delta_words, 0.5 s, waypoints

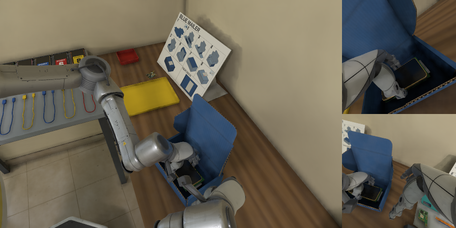R 109 607 268, -22 91 36, 86 2 50, 74, tips 9 -10 133, 16 112 134, 7 47 80, -11 44 71. L 42 753 425, -2 100 4, -83 1 -56, 67, tips 11 -7 134, 26 -90 135, 7 -90 135, -11 -46 61. Base. Camera 795, 0 74 68, 100 1 0

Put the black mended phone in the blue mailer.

R right 0t500500500i500499500m500500500r500500499 L left 1 down 4 away 1 tipaway 0 close 15t500481499i499508499m500509499r500500500 B500500500
